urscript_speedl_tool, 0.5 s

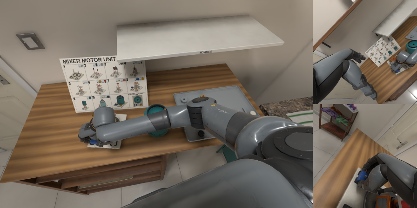R -301 647 264, -1 100 1, -100 -1 5, 29, tips 17 23 123, 25 68 124, 6 68 124, -14 43 56. L -423 106 137, -1 100 0, -1 0 -100, 96, tips 17 13 122, 29 -106 123, 6 -107 125, -18 -107 121. Base. Head -20 54. Camera 1591, 0 80 60, 100 0 0

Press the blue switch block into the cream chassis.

speedl(in_tool([-0.002, 0.000, -0.010, 0.00, 0.00, 0.00]), a=5) # right
rq_move(173) # right
set_thumb([-0.014, -0.101, 0.050]) # right
set_index([0.004, 0.052, 0.019]) # right
set_middle([0.000, 0.049, 0.022]) # right
set_ring([0.000, 0.000, 0.000]) # right
speedl(in_tool([0.000, 0.000, 0.000, 0.00, 0.00, 0.00]), a=5) # left
rq_move(0) # left
set_thumb([0.000, 0.000, 0.000]) # left
set_index([0.000, 0.000, 0.000]) # left
set_middle([0.000, 0.000, 0.000]) # left
set_ring([0.000, 0.000, 0.000]) # left
set_base([0.000, 0.000, 0.002])
set_head([0.00, 0.00])
